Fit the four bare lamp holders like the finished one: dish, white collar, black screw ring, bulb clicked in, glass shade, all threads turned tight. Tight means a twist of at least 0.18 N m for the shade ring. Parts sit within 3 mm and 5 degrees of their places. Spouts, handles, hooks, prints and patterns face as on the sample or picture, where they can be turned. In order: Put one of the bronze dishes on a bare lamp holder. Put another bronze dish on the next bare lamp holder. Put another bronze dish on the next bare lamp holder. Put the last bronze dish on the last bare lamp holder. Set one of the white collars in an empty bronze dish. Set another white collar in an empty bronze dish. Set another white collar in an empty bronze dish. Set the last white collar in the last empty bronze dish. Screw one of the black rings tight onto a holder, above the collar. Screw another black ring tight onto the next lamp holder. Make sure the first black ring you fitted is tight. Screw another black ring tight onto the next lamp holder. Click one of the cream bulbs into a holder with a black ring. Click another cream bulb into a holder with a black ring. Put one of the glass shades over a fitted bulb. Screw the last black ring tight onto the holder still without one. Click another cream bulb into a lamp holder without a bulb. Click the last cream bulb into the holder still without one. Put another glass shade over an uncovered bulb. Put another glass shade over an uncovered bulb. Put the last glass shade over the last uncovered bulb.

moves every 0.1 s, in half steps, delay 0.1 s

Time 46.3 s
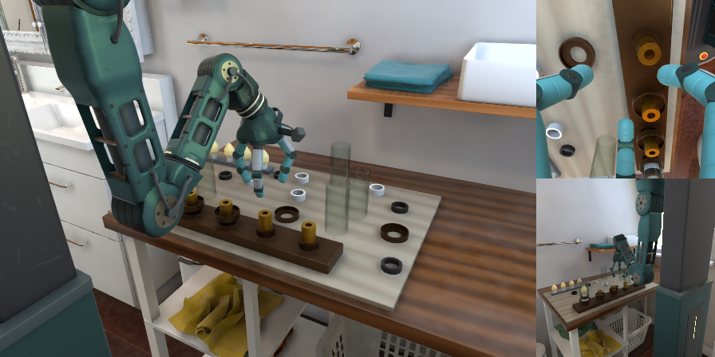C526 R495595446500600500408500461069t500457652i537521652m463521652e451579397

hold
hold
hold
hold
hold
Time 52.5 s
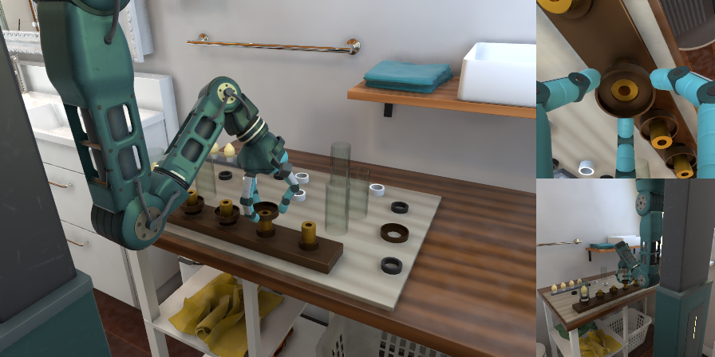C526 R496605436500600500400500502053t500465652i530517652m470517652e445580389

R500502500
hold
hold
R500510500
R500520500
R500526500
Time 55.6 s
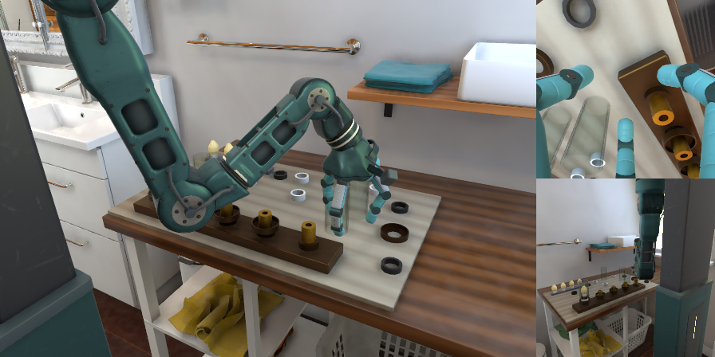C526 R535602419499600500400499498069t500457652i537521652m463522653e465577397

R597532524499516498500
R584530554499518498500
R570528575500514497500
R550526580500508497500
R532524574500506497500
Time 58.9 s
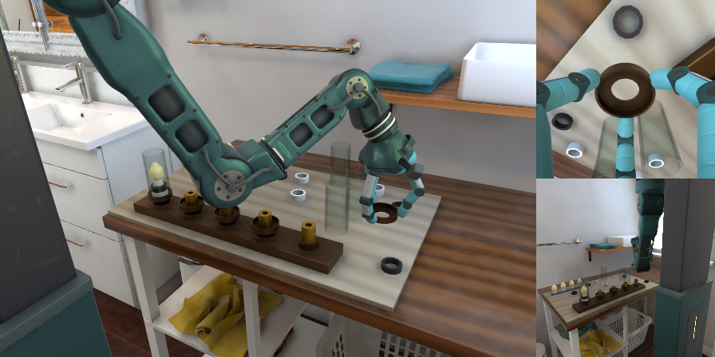C526 R551600424501600501403501523053t500464652i530517652m470517652e480571405

R399474484498488501500
R393494499498488501500
R395510508500490503500
R411524513500492503500
R431532513
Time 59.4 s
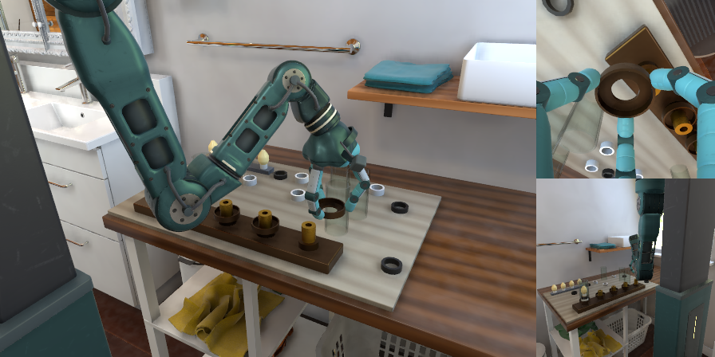C526 R525597422501600500401501514053t500464652i530517652m470517652e462577399

R461532508
R485528504
R500518503
hold
R500500500500498500500
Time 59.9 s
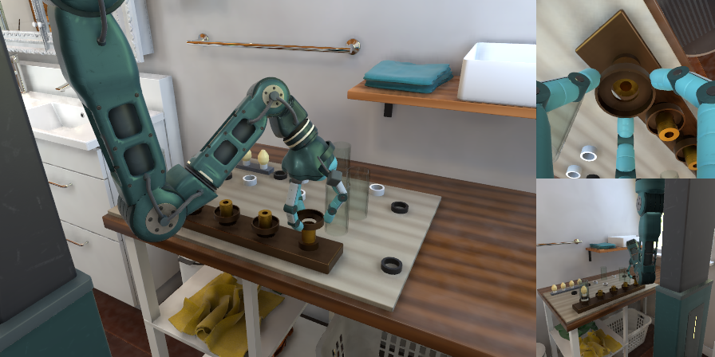C526 R518603424500600500401500513053t500464652i530517652m470517652e453579394

hold
hold
R499502498
R499506498
R499506498
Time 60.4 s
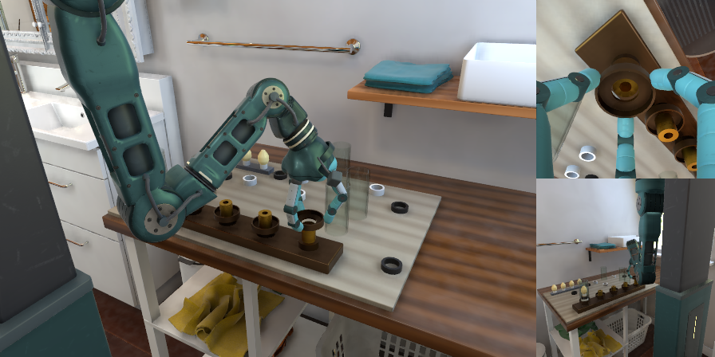C526 R517604424500600500401500512053t500464652i530517652m470517652e453579394

R500506500
R500508500
R500510500
R500508500
hold
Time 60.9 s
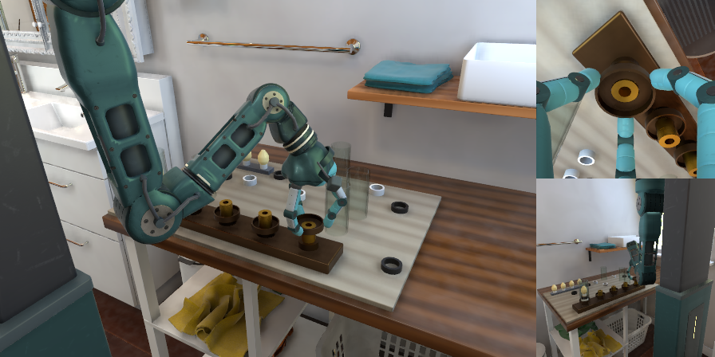C526 R517606423500600500401500512053t500464652i530517652m470517652e452579393

hold
hold
R500508500
R500518500
R500526500
R498526501m513491496
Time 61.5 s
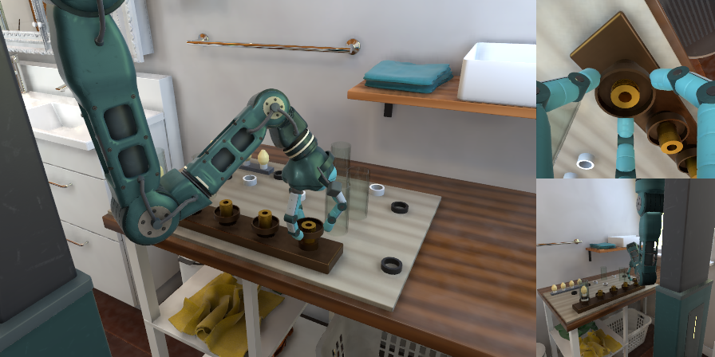C526 R518608424500600500401500512053t500464652i530517652m470517652e451579393

R498528501t500511497i488492496m512492496
R501522502t500508498i491494498m510493497
R501510502t500503499i497498499m504498499
Rt500499500i501500500m500500499
Rt500499500i501501500m499500500
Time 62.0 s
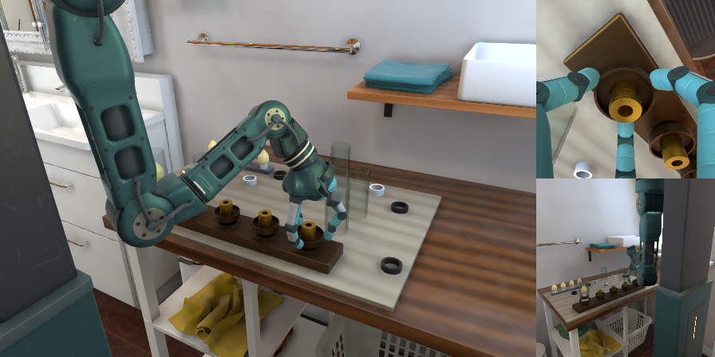C526 R517613424500600500401500512054t500464652i530517652m470517652e449579392

R500502500t500498500i502501500m499501500
Rt500498500i502501500m498501500
Rt500494500i505503500m495503500
Rt500496500i505503500m495503500
hold
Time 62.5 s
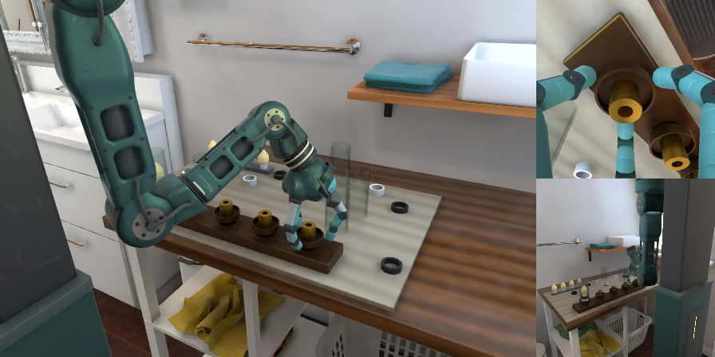C526 R517613424500600500401500512061t500460652i533519652m467519652e449579392

R500496500
R500484500
R500466503t500503500i498499500m502499500
R495446514t500508500i493496500m504498500
R489436529t500505500i492495500
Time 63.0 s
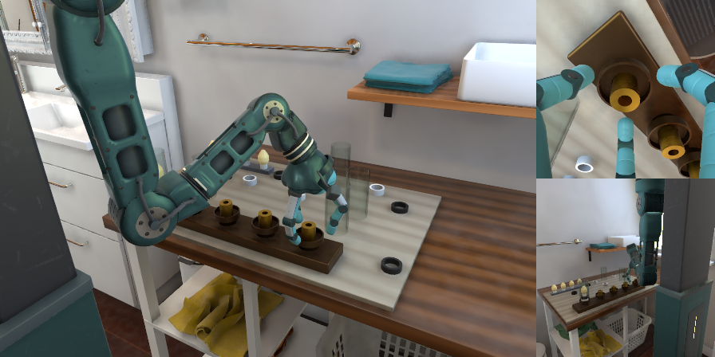C526 R517608424500600500401500512066t500459652i536521652m464521652e450579392

R476444551t500505500i496498500m504498500
R462462572t500504500i497498500m504498500
R459484587m504498500
R464502594i497498500
R481516596t500506498i492496498m507496498
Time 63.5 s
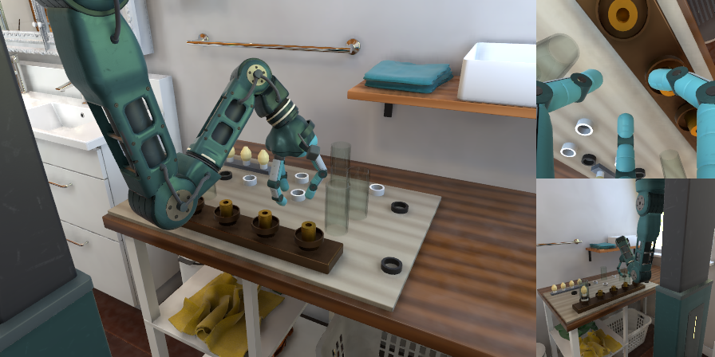C526 R509598441501600500401501512051t500467652i529517652m470517652e456578401

R499528597t500501500i499500500m501499500
R518534595
R527536593
R528534592i502501501
R526534589t500499500
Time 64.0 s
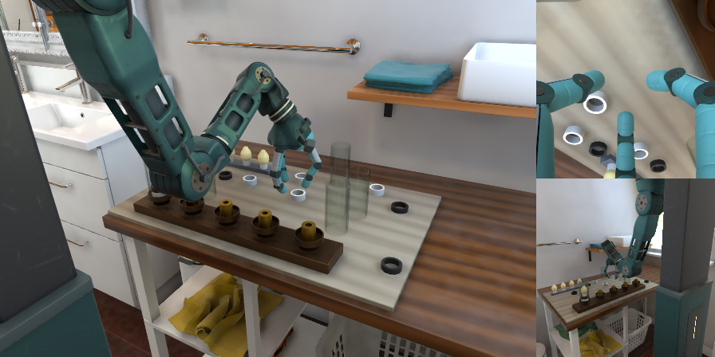C526 R511606467500600499401500512047t500468652i527516652m472516652e462574415

R521532580
R515528565
R509524541
R506522521
R503514508
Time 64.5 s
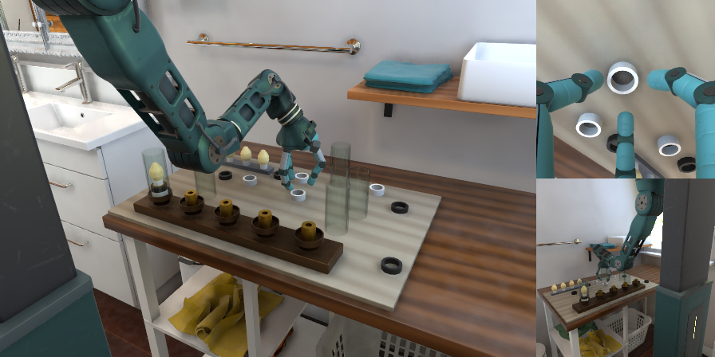C526 R515613483500600499401500512049t500467652i528516652m472516652e467567428

hold
R500498500
hold
R500502500
R500512500
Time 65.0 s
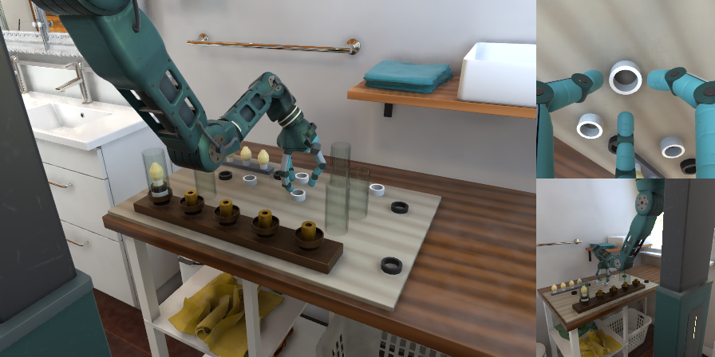C526 R516615484500600500401500512049t500467652i528516652m472516652e467567429

R499522498
R500526500
R500526500t500502500i498499500m502499500
R500518500t500501500
R500510500t500505499i494496498m506496498
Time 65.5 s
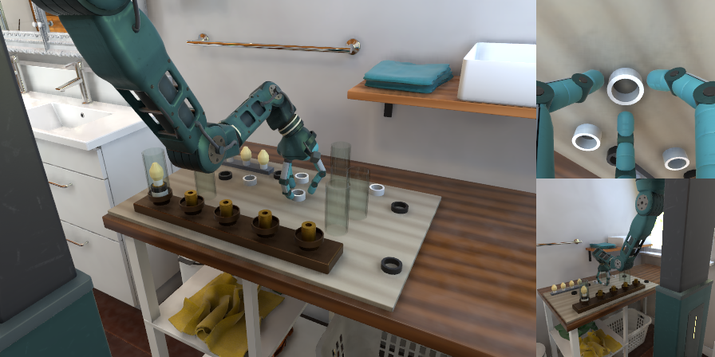C526 R516621484500600500401500512047t500468652i528516652m472516652e467567429

R500504500t500504500i496498500m503498500
R500504500t500504500i496498500m503498500
Rt500503501i498499501m502499501
Rt500504500i497498500m503498500
Rt500505500i496498500m503498500
Rt500501500i499499500m501500500
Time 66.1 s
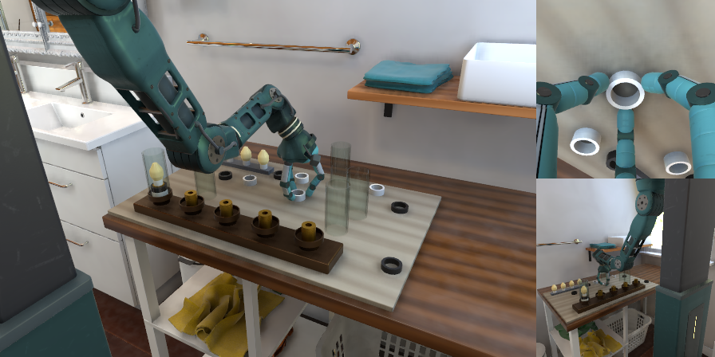C526 R516622484500600500401500512036t500474653i522513653m477513652e467567428

Rt500504498i495497498m505497498
R500498500t500507497i491495496m509495496
R500494500t500509496i489493495m511493495
R500484497
R498474491
R494466469500498500500
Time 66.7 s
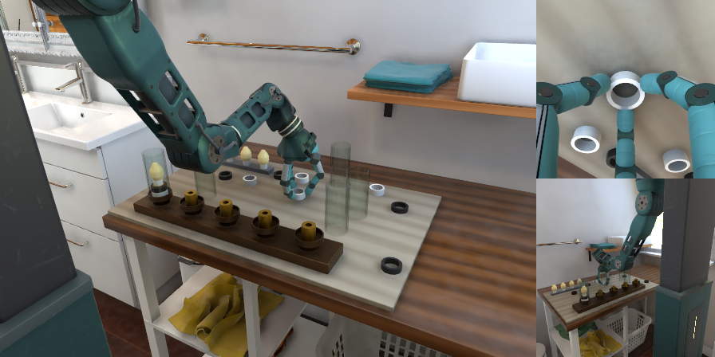C526 R516620484500600500401500512033t500475652i521512652m478512652e467567428

R490460447500496500500
R487456427500494500500
R484456417500494500500
R483456412500494500500
R483456412498494501500
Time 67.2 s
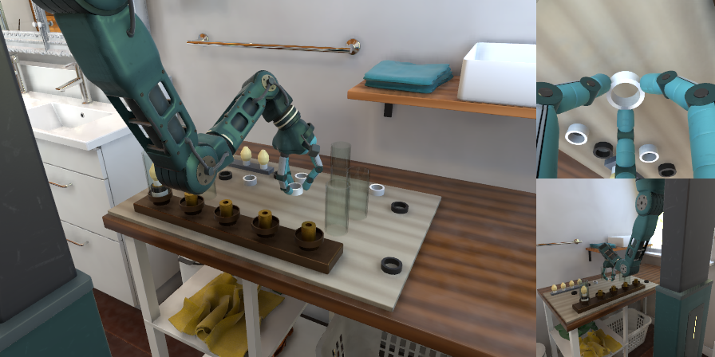C526 R513610469500600501400500508033t500475652i521512652m478512652e462573417

R486458410498496501500
R491462411498496501500
R502470408
R512480405500502500500
R523488406500508500500
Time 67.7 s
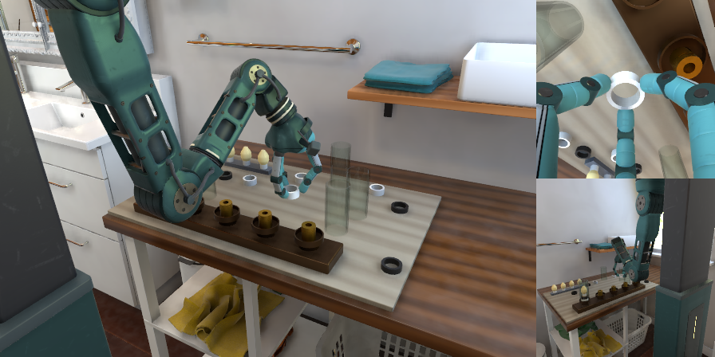C526 R510599445500600501400500504033t500475652i521512652m478512652e457578403

R530494414497510500500
R530504431497510500500
R525514450
R515520473500504500500
R505522491
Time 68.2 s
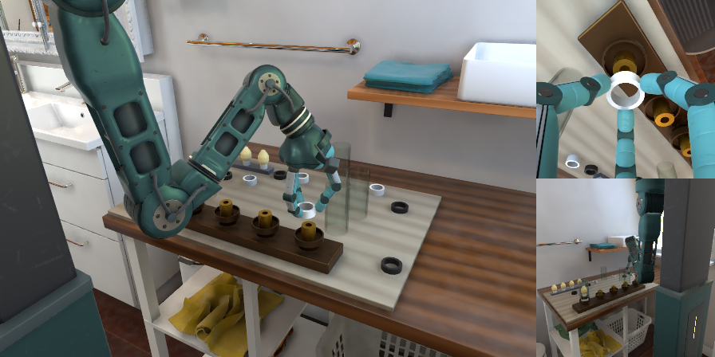C526 R517599425500600500401500511033t500475652i521512652m478512652e455579396

R500514500
R498506501499500498500
hold
R500500500
hold
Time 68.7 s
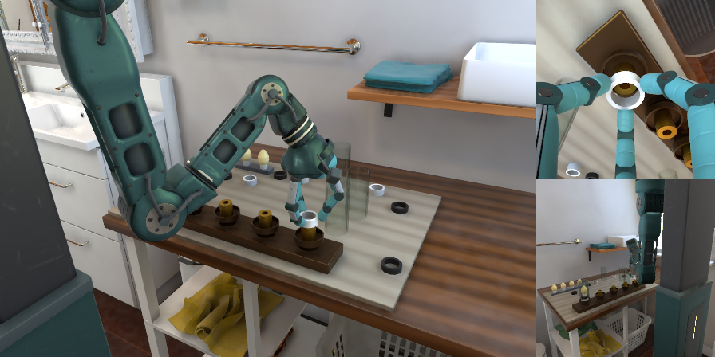C526 R517602423500600500401500512033t500475652i521512652m478512652e453579394

R501502502
R501504502
R500506500
R500506500
R500508500
R500510500
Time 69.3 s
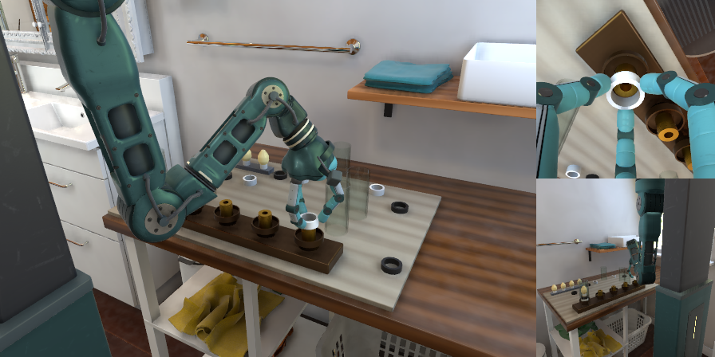C526 R518603424500600500401500512033t500475652i521512652m478512652e453579394

R499508498
hold
R500506500
hold
hold
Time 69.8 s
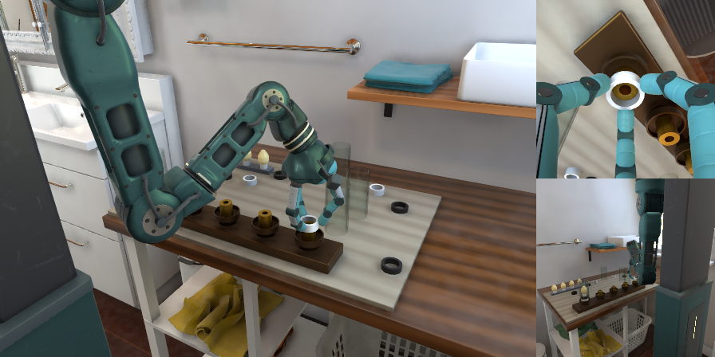C526 R518605424500600500401500512033t500475652i521512652m479512652e452579394

R500506500
R500514500
R500520500
R500522500
R500518500
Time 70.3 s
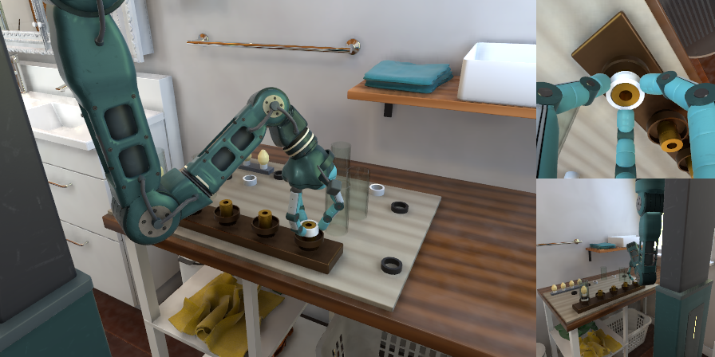C526 R518608424500600500401500512033t500475652i521512652m479512652e451579393

R500512500t500506498i492496497m508496497
R500506500t500502499i497499499m503499499
R500504500t500499500i501500500m499500500
Rt500499500i501501500m499501500
Rt500498500i501501500m499501500
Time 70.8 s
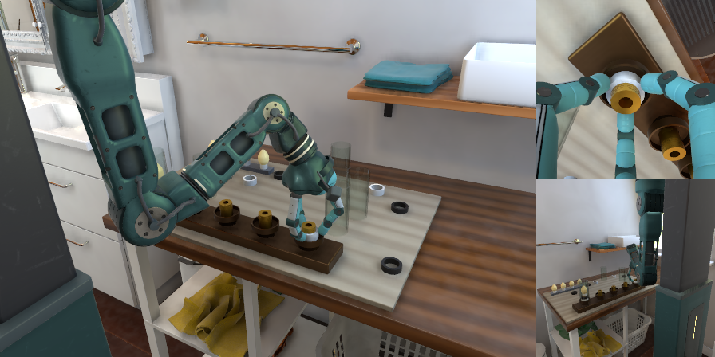C526 R518610424501600500401501512035t500474652i522513652m477513652e450579392

Rt500497500i502501500m498501500
Rt500494500i505503500m495503500
Rt500493501i506504500m494503500
Ri507504501m493504501
R500498500t500498500i507504501m493504501
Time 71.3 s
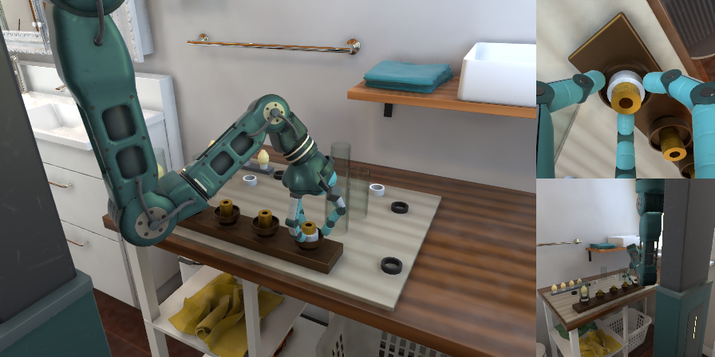C526 R518610424501600500401500512044t500468652i525514651m474515651e450579392

R500484500i507504501m495503501
R497466502m500500501
R492450516500496500500i499500500m502499500
R486442534500490500500
R477452561500482500500i497498500
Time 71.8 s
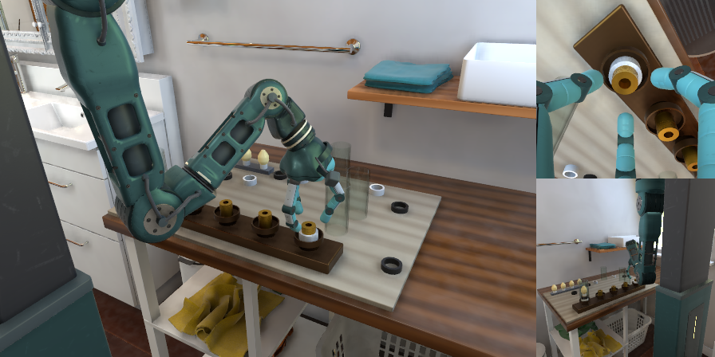C526 R516602426501600500401501510052t500467652i531518652m470517653e452579394

R471470583498478501500
R472488598498480501500
R480500604501482502500
R488512603501484502500
R496518602501486502500
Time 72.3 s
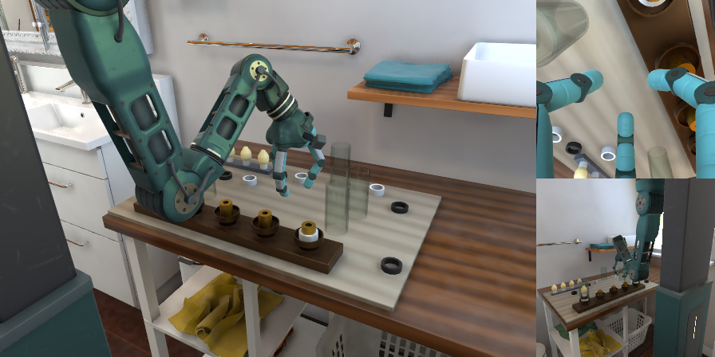C526 R510597447500600499400500494050t500467652i529516652m471517652e458577404

R500524601503484500500
R503526602502480499500
R500528601502474499500
R500528601503470500500
R503530599503470500500
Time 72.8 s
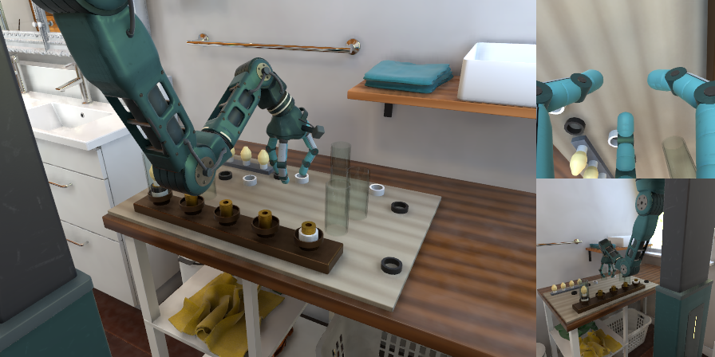C526 R510604477500600499403500474050t500467652i528516652m471517652e462573418

R507528601502476499500
R518526595502494499500
R527522588503512500500
R532518571503524500500
R532512551502532499500
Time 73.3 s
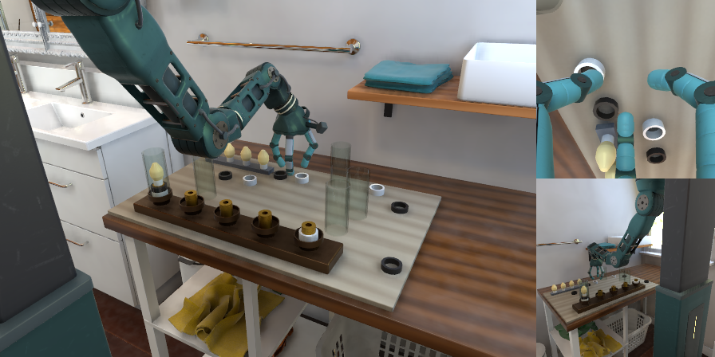C526 R514611502500600499405499468050t500467652i528516652m471517652e468563435

R527510532502532499500
R523508520502526499500
R517510512502518499500
R511512507502512499500
hold
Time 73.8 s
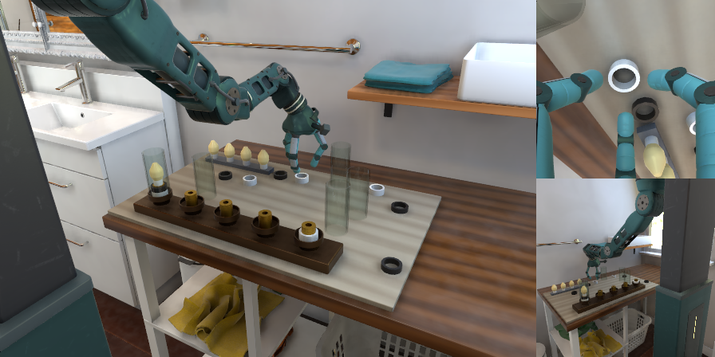C526 R520614509500600500400500490050t500467652i528516652m471517652e473551447

hold
hold
hold
R499512498
R497526500
R497530500
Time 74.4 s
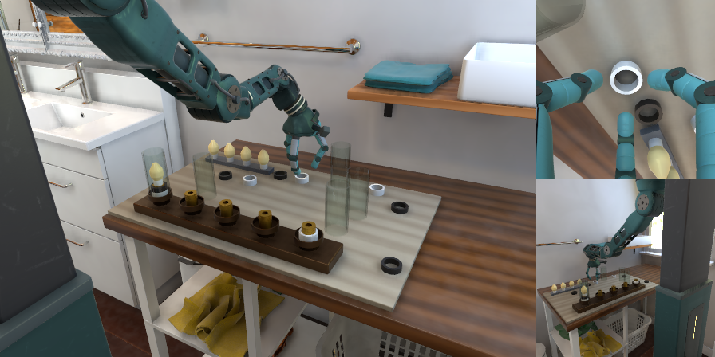C526 R520615509500600500400500491050t500467652i528516652m471517652e474550448

R500528500t500502500i498499500m502499500
R500520500t500504500i496498500m504498500
R501510502
R501504502t500504500i496498500m504498500
Rt500504500i496498500m504498500
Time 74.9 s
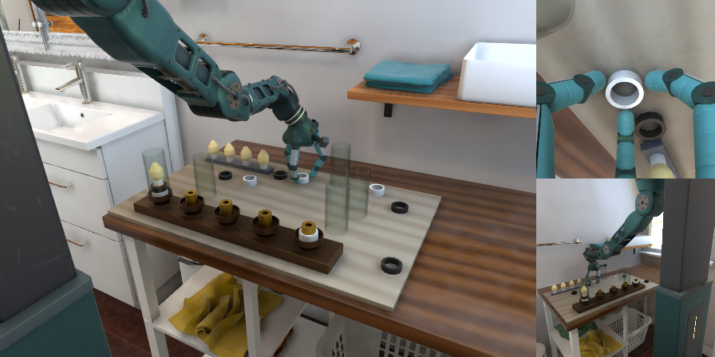C526 R520622509500600500400500491043t500470652i526515652m474515652e474548449

Ri496498500m504498500
Rt500504500i496498500m504498500
Rt500499500i501500500m504498500
Rt500501500i497498499m503498499
Rt500504498i493496497m506496497
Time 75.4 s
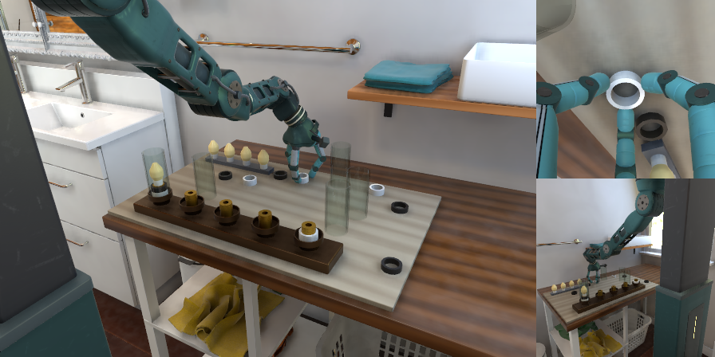C526 R520622509500600500400500491036t500474652i523513653m478513653e474548449

R500498500t500506498i491495496m507496496
R499494498
R498486497i493496497
R497478492
R486472475500498500500i493496497
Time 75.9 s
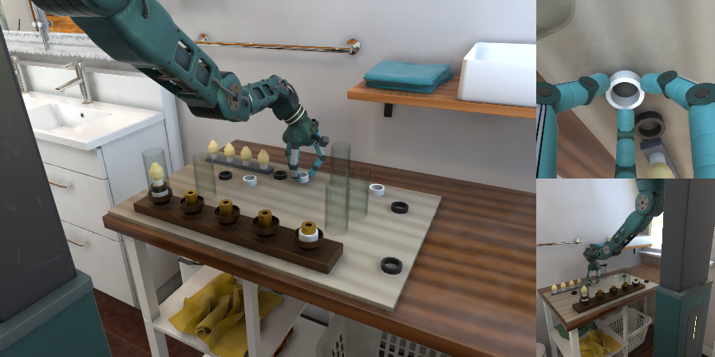C526 R519620509500600500400500492033t500474652i522512652m479512651e474549448

R473470452498496501500t500505498i492496497
R463470430498494501500t500506498i491495497m507496497
R461470417500494500500t500507498i490495496m508495497
R463472407i489494496m509495497
R469470405
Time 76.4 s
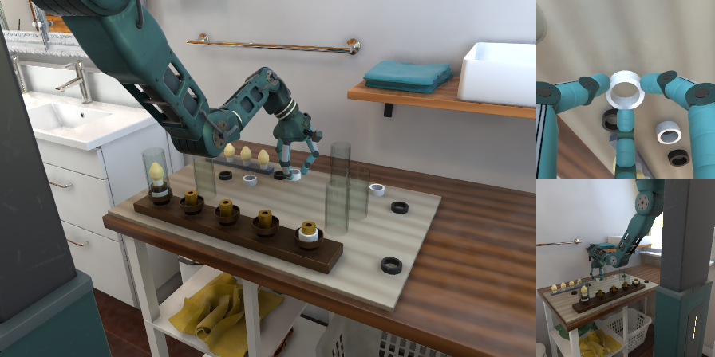C526 R512613495500600501401500488033t500474652i522512652m479512651e467564433

R474468404498502501500t500507497
R477468404
R478468406498504501500
R475468406
R475468406497504500500
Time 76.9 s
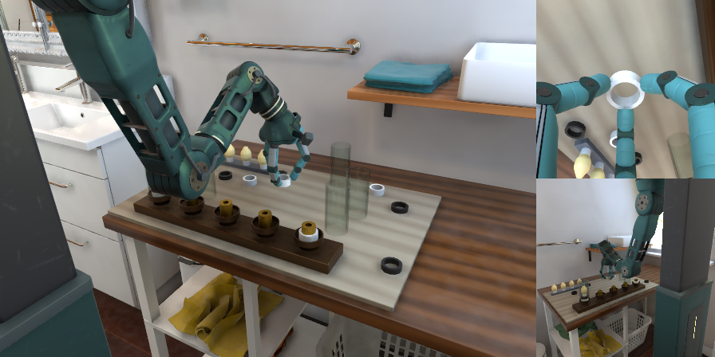C526 R505604470500600501401500489033t500475652i521512652m479512652e459575415

R475472406497506500500
R473480407498506501500
R473488407498506501500
R479500420498506501500
R483512439498506501500
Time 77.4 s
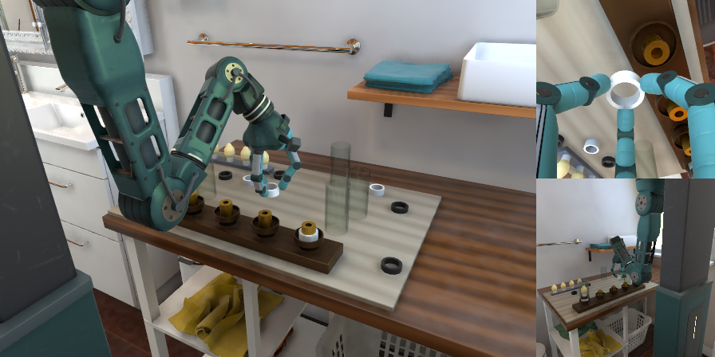C526 R498598445500600501400501493033t500475652i521512652m479512652e451579398

R491520466
R496524488
R500518500
hold
hold
